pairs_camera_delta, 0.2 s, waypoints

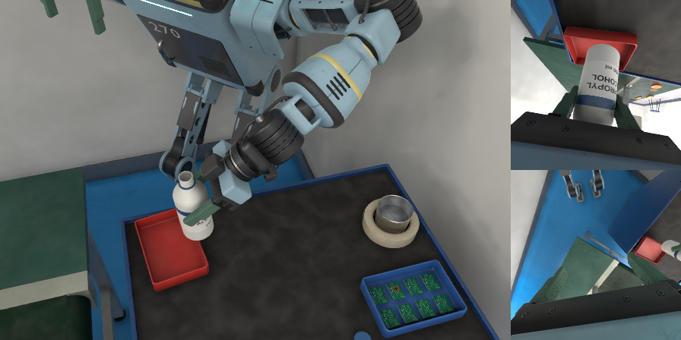R -339 -285 902, 0 68 74, 87 37 -33, 110. L -119 62 867, -73 56 39, 21 73 -65, 59. Camera 1699, 0 -68 -74

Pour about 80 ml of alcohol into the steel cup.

R: position x=+0 y=+0 z=+0 | L: position x=-50 y=+7 z=+7 rotation rx=-1.5 ry=+1.8 rz=+6.4 grip=-13
